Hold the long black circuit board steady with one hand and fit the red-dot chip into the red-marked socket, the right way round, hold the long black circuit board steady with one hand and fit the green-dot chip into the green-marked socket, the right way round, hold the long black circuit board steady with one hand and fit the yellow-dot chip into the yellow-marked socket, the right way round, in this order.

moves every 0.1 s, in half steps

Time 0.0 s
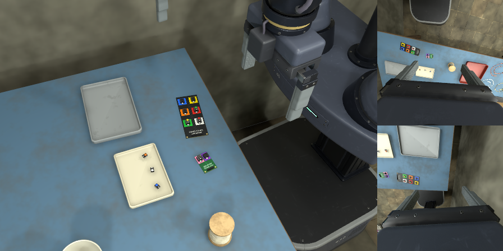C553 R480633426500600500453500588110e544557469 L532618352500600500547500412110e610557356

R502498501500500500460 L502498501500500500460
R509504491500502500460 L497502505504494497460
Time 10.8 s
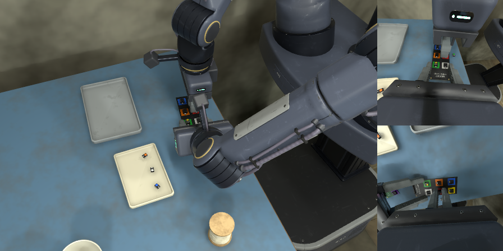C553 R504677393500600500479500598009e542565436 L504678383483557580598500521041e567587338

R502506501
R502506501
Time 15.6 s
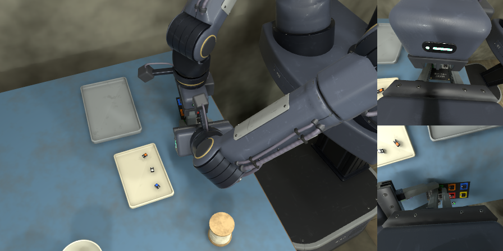C553 R502677384500600500479500598009e541569430 L504678383483557580598500521041e567587338

R511486523
R514492531
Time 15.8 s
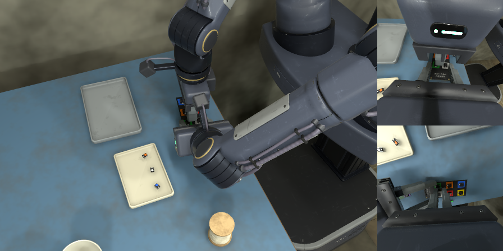C553 R503676386500600500479500598009e542567432 L504678383483557580598500521041e567587338

R518496537
R526500557
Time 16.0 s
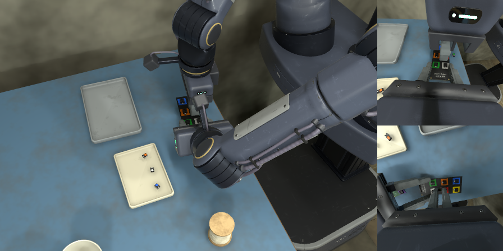C553 R505676390500600500479500598009e543565435 L504678383483557580598500521041e567587338

R535500572
R531506561
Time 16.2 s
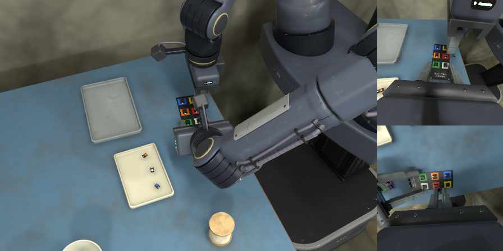C553 R509676398500600500479500598009e545562441 L504678383483557580598500521041e567587338

R519512535
R508514517
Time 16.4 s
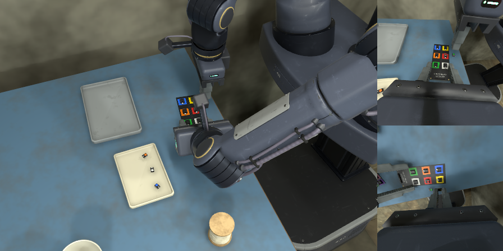C553 R511677402500600500479500598009e545561443 L504678383483557580598500521041e567587338

R501512507
R502508501
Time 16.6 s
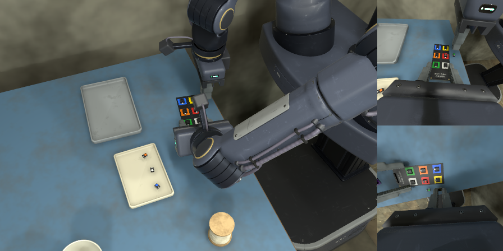C553 R511678403500600500479500598009e545561443 L504678383483557580598500521041e567587338

R502504501
R502502501
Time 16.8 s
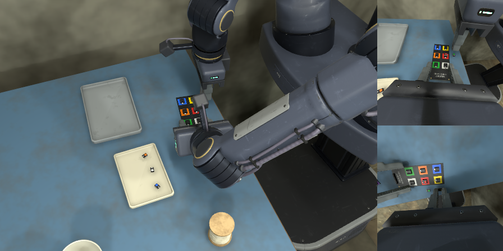C553 R511679403500600500479500598009e545562442 L504678383483557580598500521041e567587338

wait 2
R500500500500500500510
R500500500500500500508
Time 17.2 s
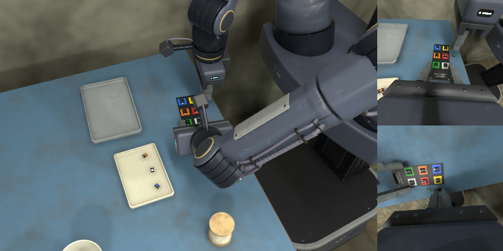C553 R511679403500600500479500598009e545562442 L504678383483557580598500521041e567587338

hold
hold
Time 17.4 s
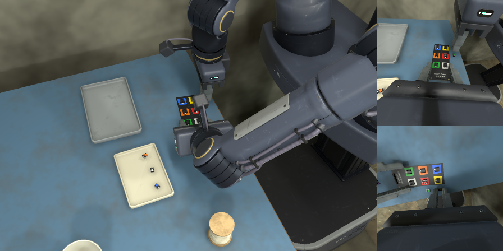C553 R511679403500600500479500598018e545562442 L504678383483557580598500521041e567587338

R502498501
R502492501
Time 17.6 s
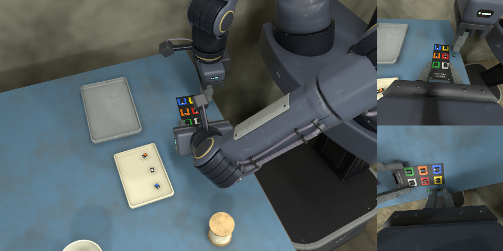C553 R511679403500600500479500598017e545562442 L504678383483557580598500521041e567587338

R500484500
R502484487
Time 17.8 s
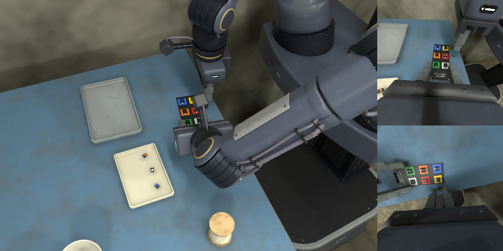C553 R512678403500600500479500598017e545561443 L504678383483557580598500521041e567587338

R506488474
R509498467
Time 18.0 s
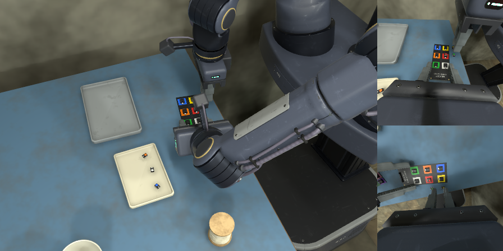C553 R512676400500600500479500598017e546561442 L504678383483557580598500521041e567587338

R508508469
R506512483
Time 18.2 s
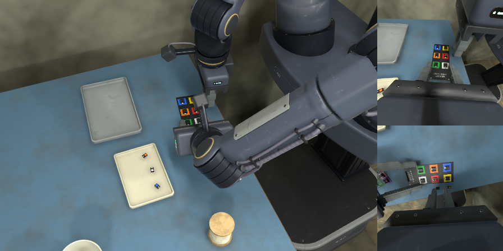C553 R513677397500600500479500598017e546562439 L504678383483557580598500521041e567587338

R502512496
R500508500
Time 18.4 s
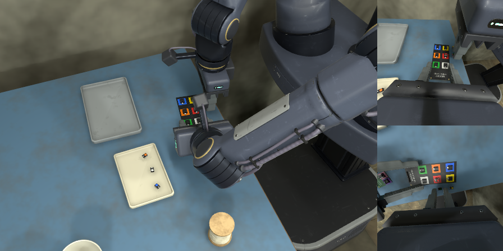C553 R513678395500600500479500598017e546563438 L504678383483557580598500521041e567587338

R500506500
hold
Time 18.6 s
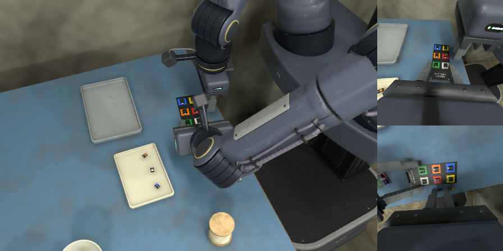C553 R513679395500600500479500598017e546563437 L504678383483557580598500521041e567587338

R501500503
hold
hold
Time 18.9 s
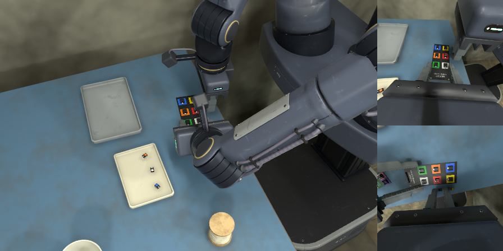C553 R513679395500600500479500598017e546563437 L504678383483557580598500521041e567587338

R500500500500498500483
hold
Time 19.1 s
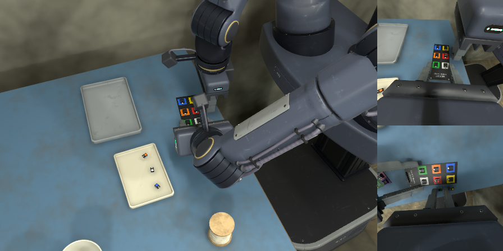C553 R513679395500600500478500598017e545563437 L504678383483557580598500521041e567587338

hold
R501498503
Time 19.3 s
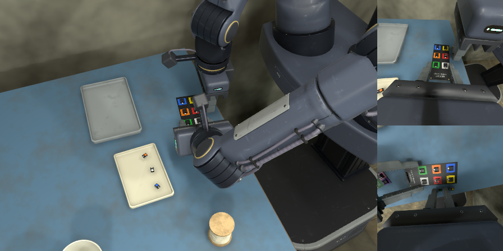C553 R513679395500600500478500598017e545563437 L504678383483557580598500521041e567587338

hold
hold
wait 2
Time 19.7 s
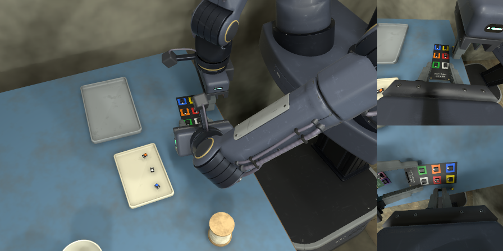C553 R513679395500600500478500598009e545563438 L504678383483557580598500521041e567587338

R500492500
R500486500
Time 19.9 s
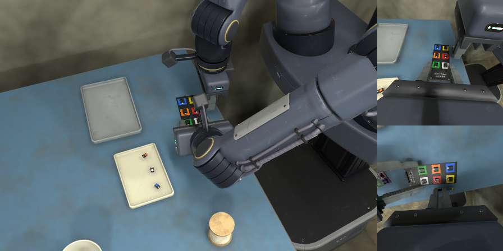C553 R513679395500600500478500598009e546563438 L504678383483557580598500521041e567587338

R493482497
R483484490
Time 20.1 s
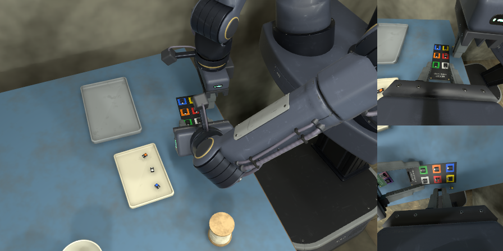C553 R512677395500600500478500598009e546563439 L504678383483557580598500521041e567587338

R467490480500502500500
R458496471
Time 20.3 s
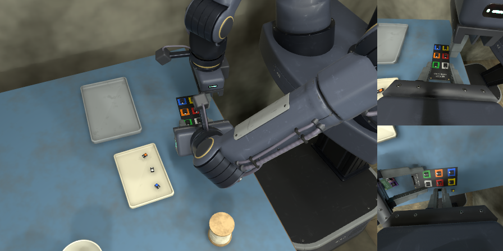C553 R509675393500600500479500598009e544564437 L504678383483557580598500521041e567587338

R467500467
R480500466
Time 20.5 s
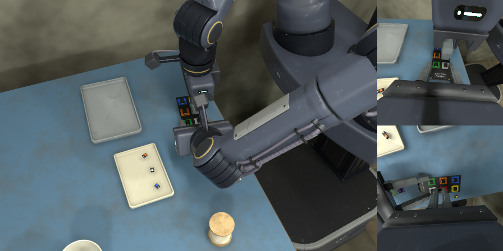C553 R505675389500600500479500598009e542566435 L504678383483557580598500521041e567587338

R487502472
R491504478
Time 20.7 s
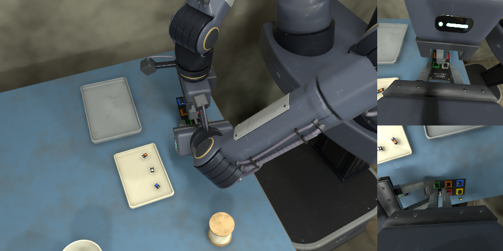C553 R503676386500600500479500598009e541568432 L504678383483557580598500521041e567587338

R494506488
R499506497
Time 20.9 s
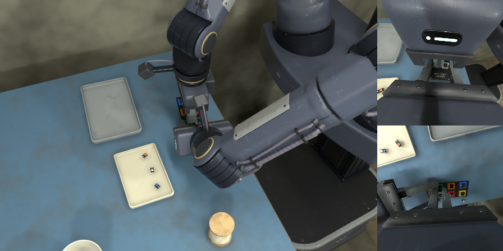C553 R502676384500600500479500598009e541569431 L504678383483557580598500521041e567587338

R502504501
hold
